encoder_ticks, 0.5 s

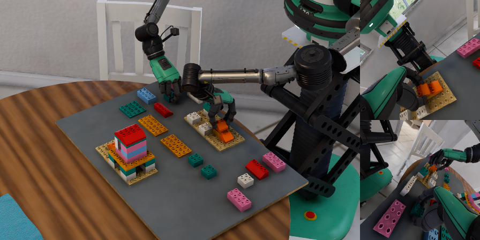R joints 82 57 -98 86 122 -57 -81, 479 -213 30, 0 0 -100, -6 100 0, 30, tips 15 23 124, 24 68 125, 6 68 125, -10 41 66, -22 39 60. L joints 82 8 -90 56 106 -104 -131, 460 25 60, 0 0 -100, 100 -2 0, 27, tips 15 -25 124, 24 -66 125, 7 -67 125, -10 -43 56, -22 -42 51. Torso joints 234. Base. Camera 1376 1079 1162, -46 -64 -62, -81 58 1
2984,2696,937,3030,3435,1401,1128,30,15,23,124,24,68,125,6,68,125,-10,41,66,-22,39,60,2983,2138,1022,2682,3254,859,558,27,15,-25,124,24,-66,125,7,-67,125,-10,-43,56,-22,-42,51,234,0,0,2048

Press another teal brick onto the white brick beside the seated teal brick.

3054,2740,883,3174,3309,1560,1475,11,17,54,114,22,53,120,6,52,119,-10,41,61,-20,39,55,2981,2132,1022,2667,3251,858,547,11,19,-63,108,21,-47,118,5,-48,117,-10,-42,57,-22,-42,52,234,0,0,2048
